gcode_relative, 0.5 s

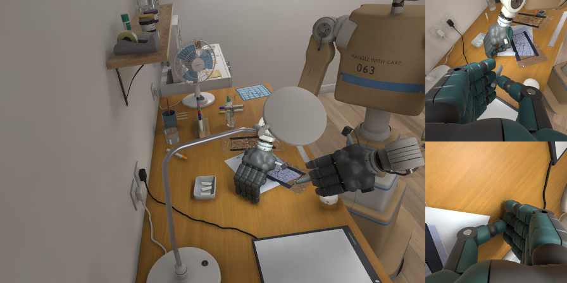R 594 -267 19, 47 -2 -88, 88 -3 47, 0, tips 0 9 166, 43 30 185, 14 30 185, -14 29 185, -43 29 185. L 601 -2 218, -3 -78 -63, -94 23 -24, 1, tips 0 16 179, 43 -11 183, 14 -11 183, -14 -11 183, -43 -11 183. Camera 1360 292 882, -60 -59 -54, -64 76 -11

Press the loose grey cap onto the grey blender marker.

T1 G91 G1 X0.9 Y5.5 Z38.3 A3.6 B-0.2 C-1.5 S0.0
T1 M100 (thumb) 0.0 5.1 -1.1
T1 M100 (index) 0.0 -2.3 -0.3
T1 M100 (middle) 0.0 -2.8 -0.3
T1 M100 (ring) 0.0 -2.3 -0.3
T1 M100 (little) 0.0 -2.3 -0.3
T2 G91 G1 X-3.1 Y2.5 Z-6.2 A-5.6 B4.8 C2.1 S0.0
